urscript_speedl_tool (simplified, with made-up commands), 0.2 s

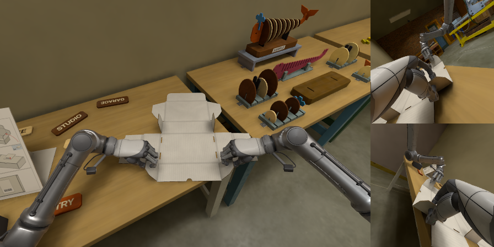R 150 596 351, -46 89 1, -89 -46 2, 0, tips 18 40 122, 20 54 121, 7 48 78, -11 44 68. L -121 595 347, 46 89 2, -88 46 -4, 0, tips 18 -39 122, 25 -54 121, 7 -48 78, -11 -44 68. Base. Head 0 47. Camera 636, 0 73 68, 100 0 0

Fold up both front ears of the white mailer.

right: speedl(in_tool([0.002, 0.054, 0.012, 0.64, 0.01, -0.01]), a=5)
right: rq_move(255)
right: set_thumb([0.000, 0.000, 0.000])
right: set_index([0.001, 0.003, 0.006])
right: set_middle([0.000, 0.005, -0.003])
right: set_ring([0.000, 0.000, -0.014])
left: speedl(in_tool([0.003, -0.059, 0.010, -0.62, 0.00, -0.01]), a=5)
left: rq_move(254)
left: set_thumb([0.000, 0.000, 0.000])
left: set_index([0.000, -0.002, 0.006])
left: set_middle([0.000, -0.006, -0.004])
left: set_ring([0.000, 0.000, -0.014])
set_base([0.000, 0.000, 0.00])
set_head([0.00, 0.00])
